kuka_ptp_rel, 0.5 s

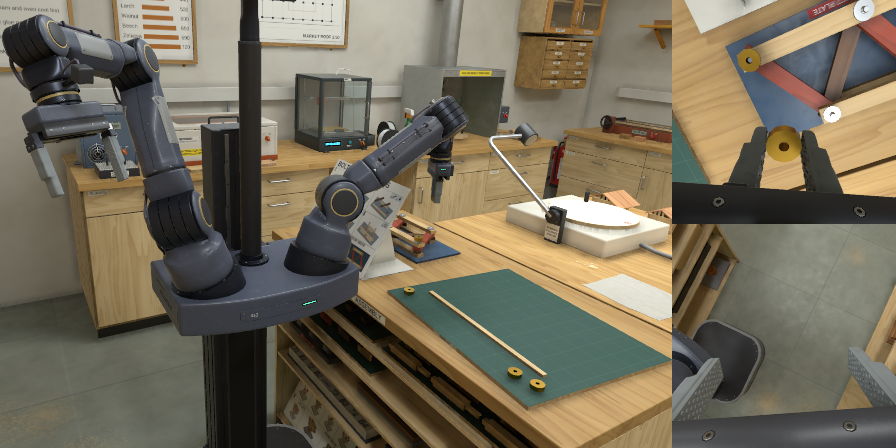R joints 25 -25 -7 95 2 89 -66, 255 -389 441, 35 20 -91, 50 -86 0, 110. L joints 69 35 -71 77 47 77 105, -96 669 193, 1 -1 -100, -89 46 -1, 29. Torso joints 588. Base. Camera 1159 -488 675, -80 50 -33, 51 86 4

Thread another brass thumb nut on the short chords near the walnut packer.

R: PTP_REL {A1 0.00, A2 0.05, A3 -0.03, A4 -0.01, A5 0.00, A6 -0.03, A7 -0.02}
L: PTP_REL {A1 15.13, A2 13.02, A3 5.21, A4 -14.66, A5 10.07, A6 2.50, A7 20.80}
L: GRIP(17.1)
